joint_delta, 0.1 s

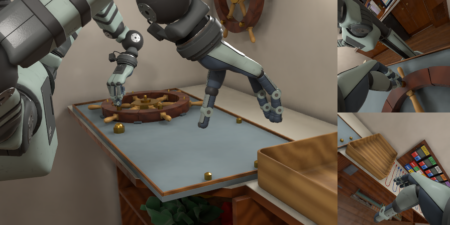R joints 170 65 45 95 83 -19 -68, 441 -411 241, 0 1 -100, 100 7 0, 81, tips 13 -10 103, 18 89 104, 3 90 105, -11 90 102. L joints 147 18 -56 104 -56 -74 -137, 285 418 74, 0 1 -100, 58 82 1, 0, tips 12 -33 106, 20 -41 105, 6 -43 105, -8 -34 55. Torso joints 628. Base. Camera 267 -1052 438, 11 96 -27, 99 -14 -7

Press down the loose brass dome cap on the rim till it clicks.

R498497500498498499501500 L481505504501503515491500t501492496i499503499m499500498r500500498 B500500500
